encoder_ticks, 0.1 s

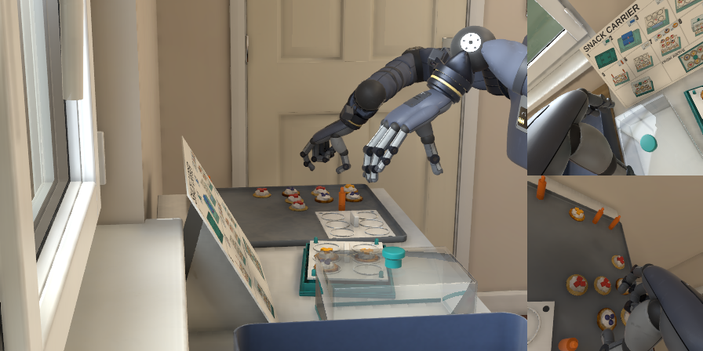R joints 70 77 -81 128 43 -86 93, 456 -368 869, 0 0 -100, 78 -63 0, 36, tips 15 12 111, 16 82 112, 6 44 74, -10 40 66, -22 39 59. L joints 94 69 -72 111 74 -82 42, 534 320 1052, 0 0 -100, -100 0 0, 96, tips 15 12 123, 21 -106 124, 4 -106 125, -13 -107 122, -28 -104 102. Torso joints 627. Base. Camera 1061 1617 1411, -21 -94 -26, -98 22 0
2842,2927,1126,3510,2534,1073,3111,36,15,12,111,16,82,112,6,44,74,-10,40,66,-22,39,59,3117,2829,1223,3313,2893,1119,2525,96,15,12,123,21,-106,124,4,-106,125,-13,-107,122,-28,-104,102,627,0,0,2048

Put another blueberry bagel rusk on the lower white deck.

2802,2970,1112,3489,2504,1128,3126,36,15,12,111,16,82,112,6,44,73,-10,40,66,-21,39,59,3116,2828,1223,3311,2893,1119,2524,96,15,12,123,21,-106,124,4,-106,125,-13,-107,122,-28,-104,102,627,0,0,2048
